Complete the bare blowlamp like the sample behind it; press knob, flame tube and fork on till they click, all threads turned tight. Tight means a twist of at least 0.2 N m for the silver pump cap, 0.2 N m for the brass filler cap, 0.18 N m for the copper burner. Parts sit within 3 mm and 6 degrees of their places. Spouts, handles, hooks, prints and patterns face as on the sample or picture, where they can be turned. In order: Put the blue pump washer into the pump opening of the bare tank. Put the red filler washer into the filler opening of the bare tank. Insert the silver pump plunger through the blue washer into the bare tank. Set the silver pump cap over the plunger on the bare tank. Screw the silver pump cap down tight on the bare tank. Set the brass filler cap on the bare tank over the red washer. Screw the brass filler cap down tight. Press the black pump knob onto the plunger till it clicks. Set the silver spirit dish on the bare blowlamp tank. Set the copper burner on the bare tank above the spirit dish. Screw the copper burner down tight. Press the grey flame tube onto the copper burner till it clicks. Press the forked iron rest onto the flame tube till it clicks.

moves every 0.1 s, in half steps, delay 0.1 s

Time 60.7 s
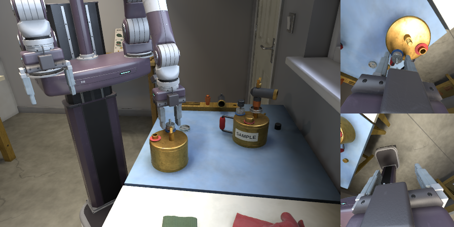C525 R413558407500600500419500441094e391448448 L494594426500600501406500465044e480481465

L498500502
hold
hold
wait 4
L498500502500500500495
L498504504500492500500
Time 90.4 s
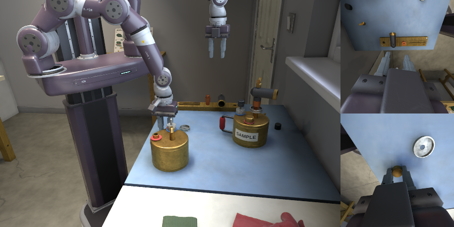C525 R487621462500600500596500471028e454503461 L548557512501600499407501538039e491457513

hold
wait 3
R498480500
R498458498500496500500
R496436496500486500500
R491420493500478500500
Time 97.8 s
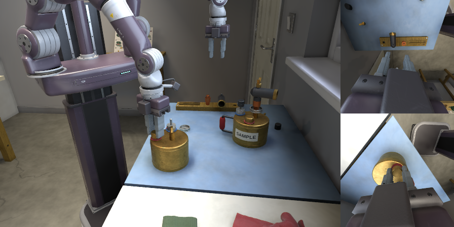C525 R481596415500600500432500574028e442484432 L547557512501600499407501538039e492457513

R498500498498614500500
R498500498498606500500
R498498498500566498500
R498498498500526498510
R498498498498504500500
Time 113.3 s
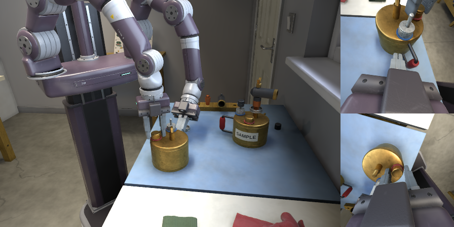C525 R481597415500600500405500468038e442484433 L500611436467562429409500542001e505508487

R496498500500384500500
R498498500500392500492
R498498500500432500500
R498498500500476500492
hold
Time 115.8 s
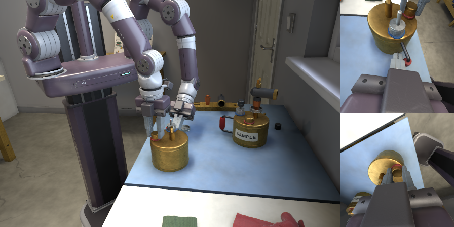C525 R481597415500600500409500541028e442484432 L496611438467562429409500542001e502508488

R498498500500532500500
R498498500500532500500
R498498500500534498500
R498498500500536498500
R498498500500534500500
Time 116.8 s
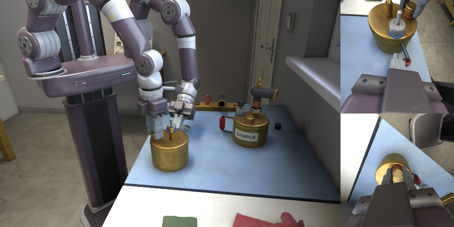C525 R481597415500600500445500583029e442484432 L496611438467562429409500542001e502508488

R498498500500502500510 L506498497
R498496500 L513496494
R498482500 L516482496
R494464499 L518466502502500498500
R477448494 L538456516517500492500
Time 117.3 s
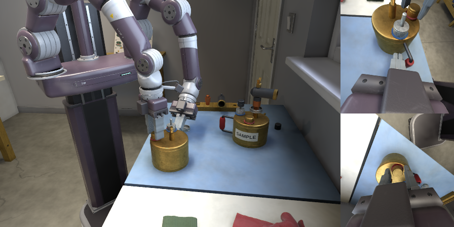C525 R481596414500600500446500584038e441483433 L498610437467562429409500542001e503507488

R458440488 L559452526532502484539
R438440481 L578454534546504479500
R421444475 L593460540554502476500
R412450471 L598464548555502474500
R410454470 L594470552552500476500
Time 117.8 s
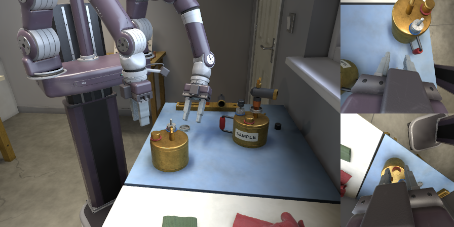C525 R469581410501600500446500584038e429470433 L516598444477585452410499543040e503487489

R408454470 L587478555540482481500
R408454470e464480502 L570488555527462489500e522474502
R408454472e433470513 L552494553515444494500
R408454472 L544500549508432497500
R411456474 L538504552502428500500
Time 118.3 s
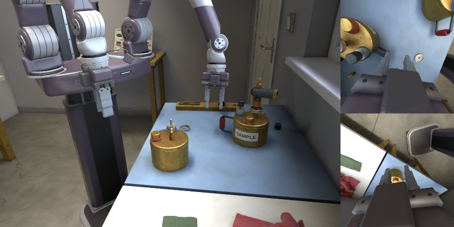C525 R446568402501600500446500584038e410459435 L537593458495597478402500520040e508478489

R419460475 L534506553502428500500
R433468477e469476509 L532512555502428500500e505500509
R448474482 L532514555502426500500
R464484488 L538514550500426500500
R479490494 L543516544502428500500
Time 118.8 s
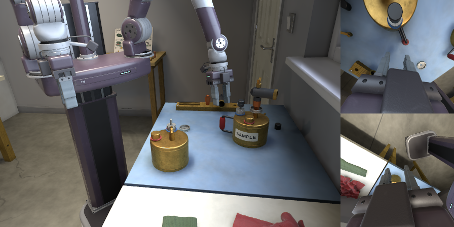C525 R428559397501600500446500584038e398454439 L546595471508598480408500460040e511478495

R490494499 L554518534502434498500
R496498500498500502500 L565520523502444498500
L579520507502466500500
L593522490500486500500
L598522473
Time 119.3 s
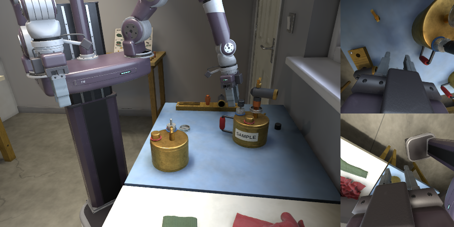C525 R424558395500600500446500584038e397453439 L564601480518598488447500415040e523482495

L596518461
L595516453502500498500
L595516451
L589516452500500498500
L580516457
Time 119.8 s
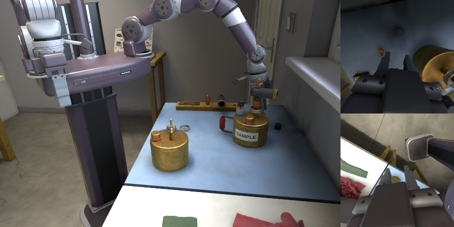C525 R425557395500600500446500584038e397453440 L587606471517598489449500414040e533500490

L557520470
L534522480500500498500
L515518488
L504512496
L498506498
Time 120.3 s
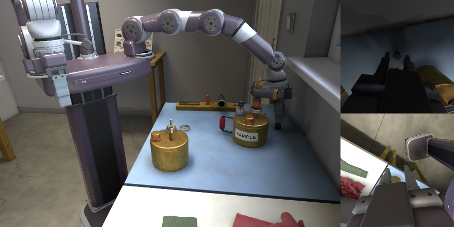C525 R425557395500600500446500584038e397453440 L604612463517598490450500414040e537519488

hold
hold
hold
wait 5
L496496502
hold
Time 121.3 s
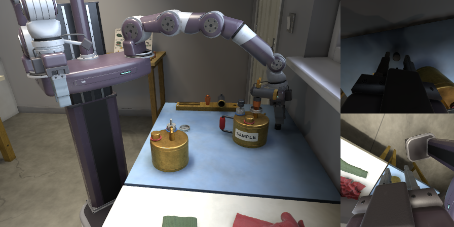C525 R425558395500600500446500584038e397453440 L604613462518598489449500414040e537520488

hold
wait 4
L498514498
L498530498
Re503494494 L498534498e500524498
L498524500
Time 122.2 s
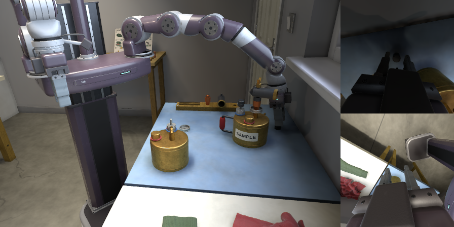C525 R425558395500600500446500584038e397453440 L604616462518598489449500414040e537523488

L496514500
hold
hold
L498496500500500500460
hold
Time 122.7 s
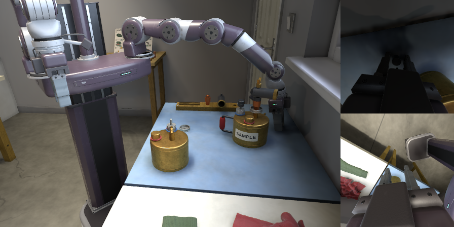C525 R425557395500600500446500584038e397452439 L604620462518598489449500414040e538526487

hold
hold
hold
hold
L494480505
L489462509
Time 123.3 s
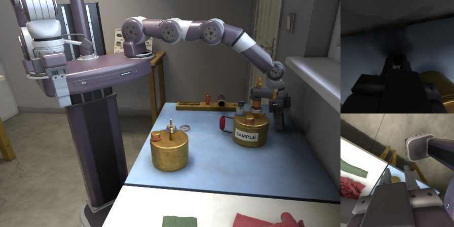C525 R425558395500600500446500584038e397452439 L603620462518598489449500414023e538527487

L471446525
L451440544
L432440554
R496498500 L417446551
L405450535
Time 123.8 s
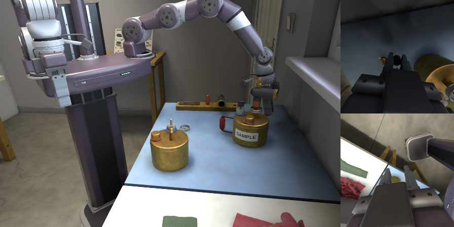C525 R425557396500600500446500584038e397452439 L592606472519598489449500414023e536503491

L399452513
L395456496
L395460481
L394464471
L398466465
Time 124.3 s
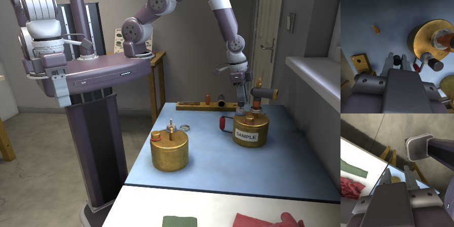C525 R425557395500600500446500584038e397452439 L566595472519598489449500414023e524479491

L399468459
L402472452
L402474447
L405474442
L407476438
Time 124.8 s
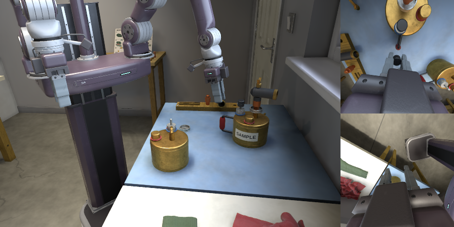C525 R425557395500600500446500584038e397452439 L543588461518598489449500414023e508467483

L406480434500500500500
L408484432
L410484431
L412484431
L414484431500500502500
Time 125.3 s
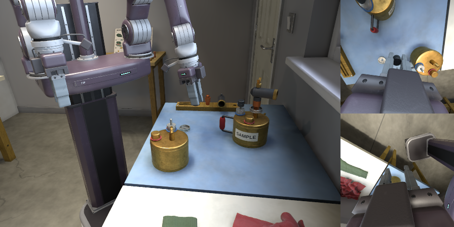C525 R424557395500600500446500584038e397452439 L519582443519598490449500414023e489463475

L420486434
L427488442
L443496456
L460504468
L478508484
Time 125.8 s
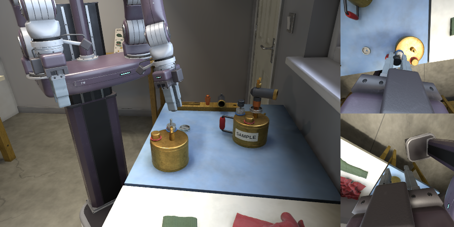C525 R424558395500600500446500584038e397452439 L499579427518598490449501414023e477463469

L493508495
hold
L500500502
hold
hold
hold
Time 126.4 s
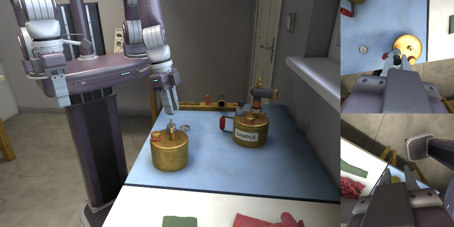C525 R424557395500600500446500584038e397452439 L496580425518598490449500414023e476465467

L500500502
hold
L500500504
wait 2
L500498502
hold
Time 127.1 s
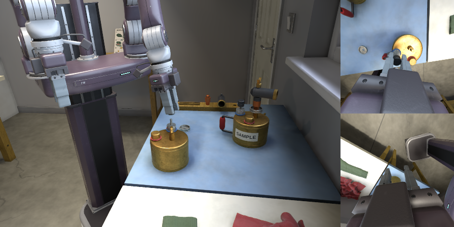C525 R424557395500600500446500584038e397452439 L497581425518598490449500414023e476465466

hold
hold
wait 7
L498500502
L498506502
L498510502
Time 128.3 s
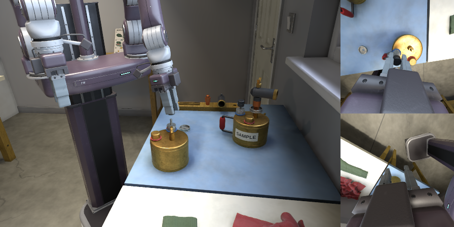C525 R424557395500600500446500584038e397452439 L497581425518598490449500414023e476465466

L498510502
L498508502
L498508502
L498510502
L500510502
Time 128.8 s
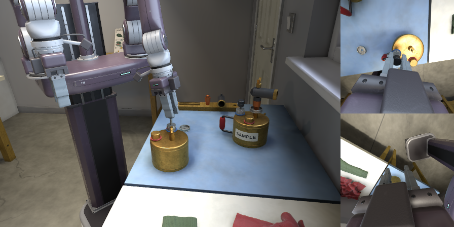C525 R424557395500600500446500584038e397452439 L496584425518598490449500414023e476467465

L500510502
L500510502
L498510502
L498510502
L500506502
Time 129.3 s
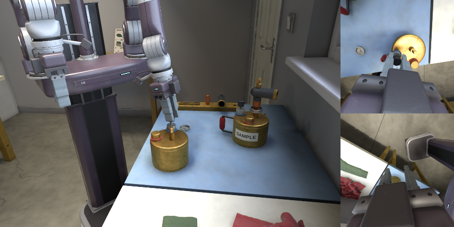C525 R424558395500600500446500584038e397452439 L496588425517598490449500414023e477469463

L500502502
L500498502
hold
hold
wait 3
L500504502
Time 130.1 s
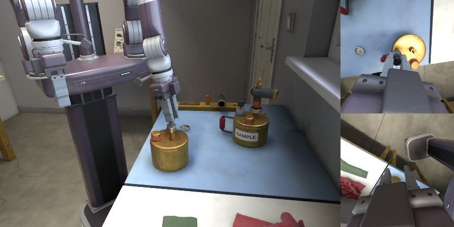C525 R424558395500600500446500584038e397452439 L496588425517598490449500414023e477470463

L500508502
L500514504
L500518504
L500524504
L500528504
L502532502
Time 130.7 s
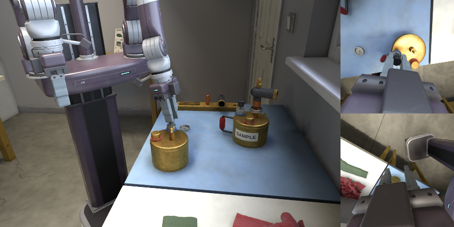C525 R424557396500600500446500584038e398452439 L496588425518598489449500414023e477470462

L502536502
hold
hold
L502518502
L502502502
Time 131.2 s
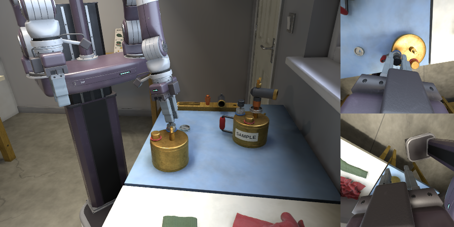C525 R424557396500600499446501584038e398452439 L496588425518598489449499414023e477471462

L502500502
L500500502500500500510
hold
L498494502
L498480504
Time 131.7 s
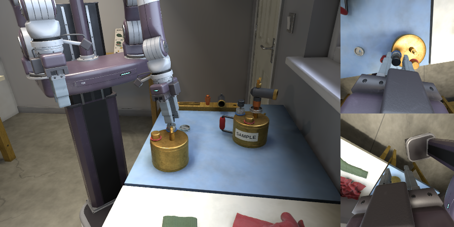C525 R424557395500600500446500584038e397452439 L496588425518598489449500414033e477470463

L501464506502500502500
L502454514505498508500
L503454528510496517500
L505464542513494525500
L506478554513496525527
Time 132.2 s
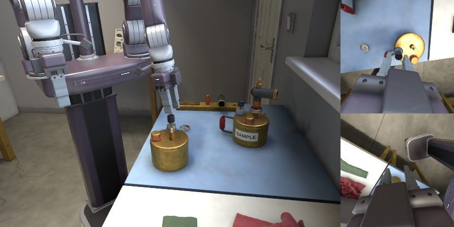C525 R424557395500600500446500584038e397452439 L497579428512599493451500413033e477463468

L513490567510510515500
L519500578505526506500
L521516584500534502500
L521532582500536500500
L522546576502534500500
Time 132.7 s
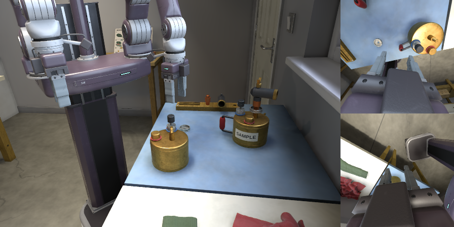C525 R424557395500600500446500584038e397452439 L501578446500600499439499421060e484460476

L522556570502528500500
L519570566
L517580561500496498500
L513584549500488498500
L508584537500488498500e561574473
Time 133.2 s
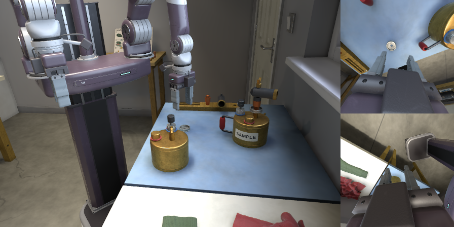C525 R424557395500600500446500584038e397452439 L507594464499600500426499432060e497469475

L503574524500492498500e551570472
L499560510e534560476
L500540504e518542484
L498522502
L498508502
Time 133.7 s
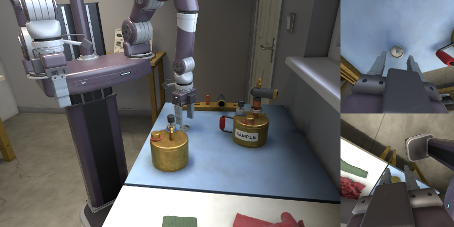C525 R425558395500600500446500584038e397452439 L508612469500600500430500428060e508485470

L498502500
hold
hold
hold
hold
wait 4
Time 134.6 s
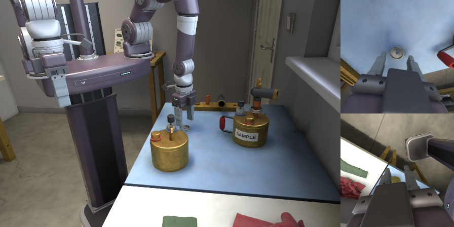C525 R424557395500600500446500584038e397452439 L508614469500600500430500428060e509486469

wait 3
L498518502500498500500
L496534504
L496536504
L498526502
L498514502
